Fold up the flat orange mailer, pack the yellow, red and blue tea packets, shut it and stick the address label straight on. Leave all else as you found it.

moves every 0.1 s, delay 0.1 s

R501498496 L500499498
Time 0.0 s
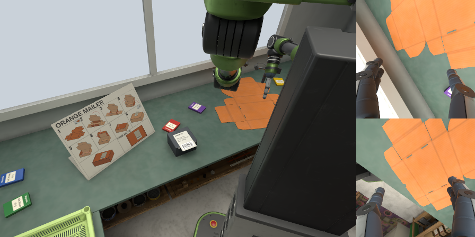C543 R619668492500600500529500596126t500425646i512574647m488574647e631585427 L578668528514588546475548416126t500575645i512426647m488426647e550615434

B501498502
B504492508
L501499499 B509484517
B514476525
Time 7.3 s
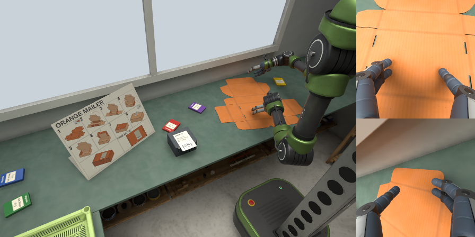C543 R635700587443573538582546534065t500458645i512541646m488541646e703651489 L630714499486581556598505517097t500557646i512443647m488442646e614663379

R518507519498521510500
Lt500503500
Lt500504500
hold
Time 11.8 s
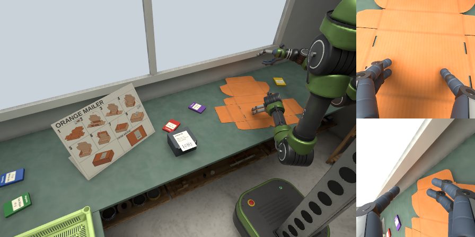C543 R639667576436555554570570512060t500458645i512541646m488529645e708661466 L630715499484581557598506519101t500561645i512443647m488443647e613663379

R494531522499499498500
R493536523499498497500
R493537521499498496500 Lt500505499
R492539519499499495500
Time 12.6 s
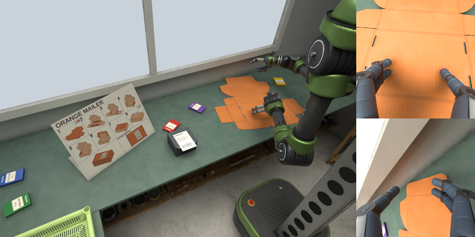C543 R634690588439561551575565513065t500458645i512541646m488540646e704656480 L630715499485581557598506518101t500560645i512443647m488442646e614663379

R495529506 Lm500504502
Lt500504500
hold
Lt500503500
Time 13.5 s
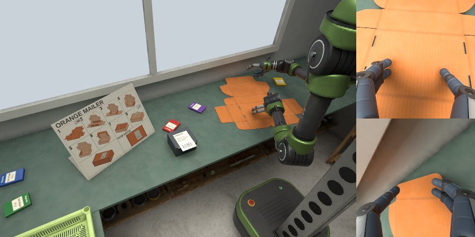C543 R633700590442564550579560513065t500458645i512541646m488540646e702654484 L630715499485581557598506518100t500560646i512443647m488442646e614663379

R514518509499498496500
R507514505 Lm500506502
R501510501
R500507500
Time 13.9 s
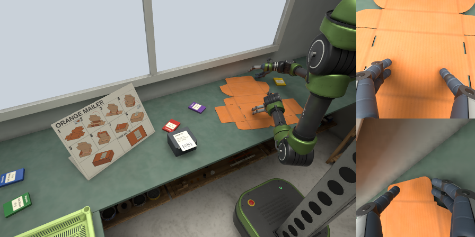C543 R638705593444567549581557515065t500458645i512541646m488540646e703651489 L630715499485581557598506518100t500559646i512443647m488441647e614663379

Lt500502500
R498502500 Lm500507502
R495501500 Lt500501500
R492501499
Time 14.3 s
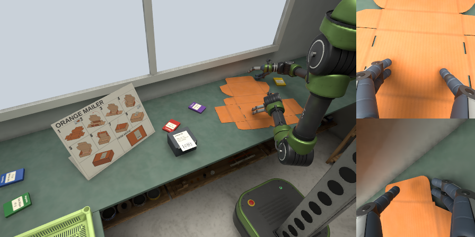C543 R638707592444567549581557515065t500458645i512541646m488540646e703651489 L630715499485581557598506518100t500559645i512443647m488441647e613663379

R490500499
R491500499 Lm500508502
hold
hold
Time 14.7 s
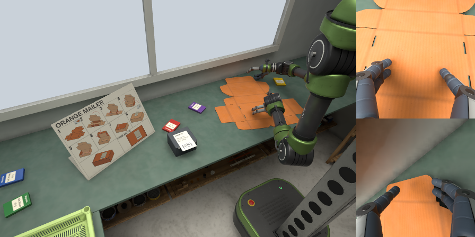C543 R635707592444567549581557515067t500458645i512541646m488544646e702650489 L630715499485581557598506518100t500559645i512443647m488441646e613663379

Rm500496501
Rm500495501 Lm500509502
Rm500494501 Lt500501500
R499499500500500501500m500493500 Lt500500501
R500489500500501503500m500492500 Lt500500501
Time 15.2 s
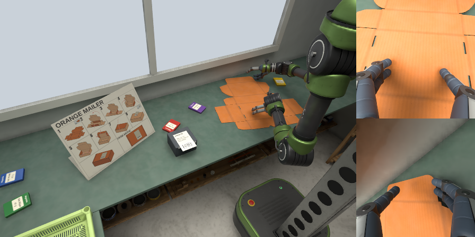C543 R635707592444567549581556515068t500458645i512541646m488545647e702650489 L630715499485581557598506518100t500559645i512443647m488441646e613663379

R500478498501501505500m500491500
R500470496501501506500m500490499 Lm500510502
R500467495501501506500m500489499
R500466493500501507500 Lt500499500
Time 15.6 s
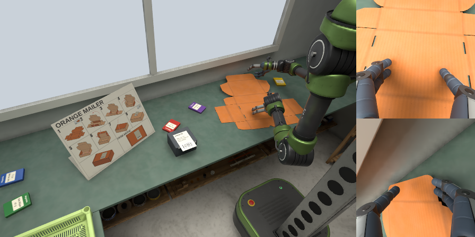C543 R636700591442565550579560514067t500458645i512541646m488545647e703652486 L630715499485581557598505518100t500559646i512443647m488441646e614663379

R500466491500501507500m500488499 Lm500511502
R499466489500501507500m500487499
R499466488500501506500m500486499
R500467486500501506500m500485499 Lm500512502
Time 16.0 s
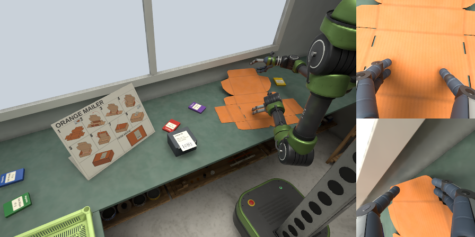C543 R636689589439561551575564514067t500458645i512541646m488545647e705655481 L630715499485581557598506519100t500559645i512443647m488441646e614663379

R500467484500501505500
R500468482501501505500m500484499 Lm500513502
R500469481501501505500
R500470479m500483498
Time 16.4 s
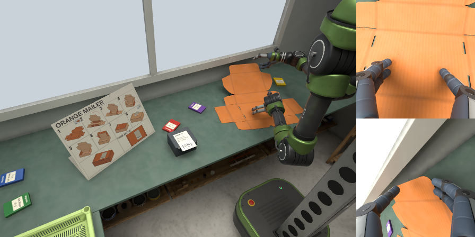C543 R638678584437557553573567513067t500458645i512541646m488544647e706658475 L630715499485581557598505519100t500559645i512443647m488441646e613663379

R500471479500501504500m500483498 Lm500514502
R499476481m500483498
R498484486m500483498 Lm500515502
R496500498
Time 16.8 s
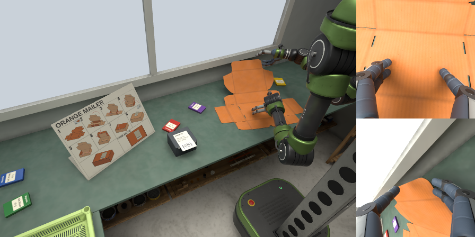C543 R639669578437555554571569513066t500458645i512541646m488543646e708660468 L630715499484581557598505519100t500559645i512443647m488441646e613663379

R494517511499499501500m500483498
R492530520499498499500m500483498 Lm500516502
R492536522498498498500 Lt500499501
R492539521498498497500
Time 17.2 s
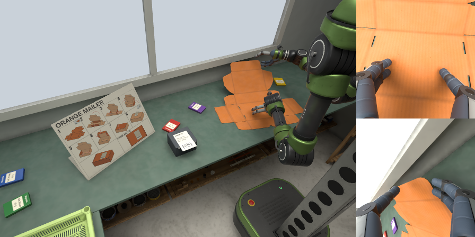C543 R638674582437556553572568513065t500458645i512541646m488541646e707660470 L630715499484581557598505520100t500559645i512443647m488441646e613663379

R492541519498498497500m500484499 Lm500517502
R493542517498498496500
R493543514499499495500
R493544512499499494500m500487499 Lm500518503
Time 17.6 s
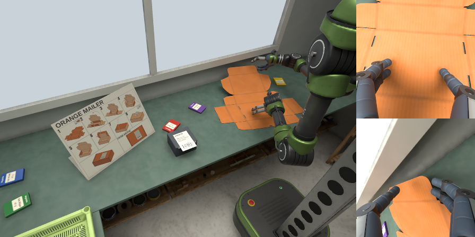C543 R637687588438560551575565514064t500458645i512541646m488538647e705656478 L630715499484581557598505520100t500559645i512443647m488441646e613663379

R494542509499499494500
R495531505m500489499
R496517502499499498500m500490499 Lm500519503
R497507500m500491499
